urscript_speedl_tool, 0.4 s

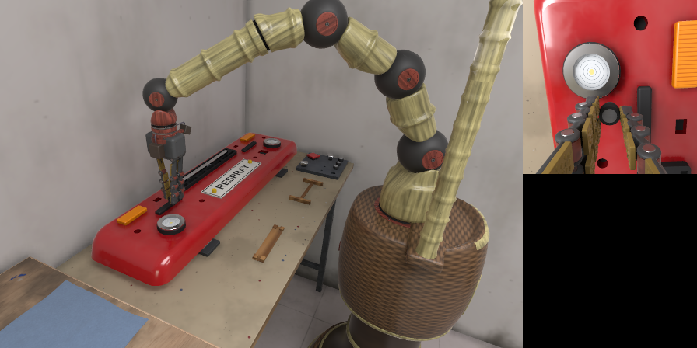R -234 495 828, 1 100 1, -90 1 43, 21. Base. Camera 1471, 2 46 89, 100 -3 0

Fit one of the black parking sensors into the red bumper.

speedl(in_tool([0.199, 0.089, 0.034, 0.00, -0.01, 0.00]), a=5)
rq_move(255)
set_base([0.000, 0.000, 0.000])
